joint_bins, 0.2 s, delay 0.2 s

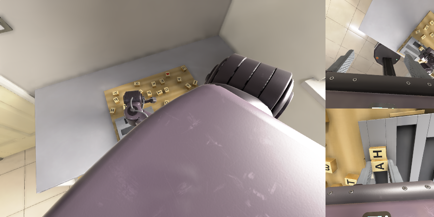R joints -9 1 -16 100 58 -84 75, 396 -204 50, 10 -4 -99, -88 46 -11, 33. L joints 144 15 -140 74 -81 57 130, 545 193 542, 0 0 -100, 0 -100 0, 110. Torso joints 869. Base. Head -50 64. Camera 95 -47 760, 28 -34 -90, -77 -64 0

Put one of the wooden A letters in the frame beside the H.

132 127 132 123 125 121 126 46 128 128 128 129 128 128 128 255 128 128 128 128 128 128
